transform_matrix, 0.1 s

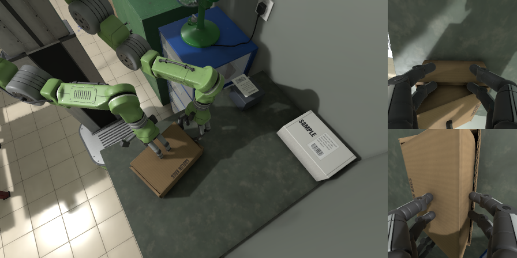R 554 174 109, 33 8 -94, -91 -22 -34, 59, tips 18 -40 147, 18 35 147, -18 35 147, -18 -40 147. L 563 327 84, 8 -29 -95, 97 23 0, 56, tips 18 36 147, 18 -36 147, -18 -36 147, -18 35 147. Base. Camera 820 137 799, -33 26 -91, 57 82 2
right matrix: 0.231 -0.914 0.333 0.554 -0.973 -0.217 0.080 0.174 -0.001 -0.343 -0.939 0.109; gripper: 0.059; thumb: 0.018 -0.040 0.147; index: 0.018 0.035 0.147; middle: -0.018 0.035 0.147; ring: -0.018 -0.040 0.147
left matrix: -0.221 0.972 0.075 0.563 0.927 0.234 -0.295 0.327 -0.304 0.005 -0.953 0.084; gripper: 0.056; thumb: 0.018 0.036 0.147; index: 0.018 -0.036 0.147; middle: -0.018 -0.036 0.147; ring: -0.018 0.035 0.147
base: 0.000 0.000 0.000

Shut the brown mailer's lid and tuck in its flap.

right matrix: 0.231 -0.957 0.177 0.543 -0.973 -0.227 0.042 0.171 0.000 -0.182 -0.983 0.098; gripper: 0.041; thumb: 0.018 -0.030 0.146; index: 0.018 0.027 0.146; middle: -0.018 0.027 0.146; ring: -0.018 -0.028 0.146
left matrix: -0.224 0.972 0.066 0.562 0.930 0.234 -0.285 0.326 -0.292 -0.002 -0.956 0.074; middle: -0.018 -0.032 0.148; ring: -0.018 0.041 0.148
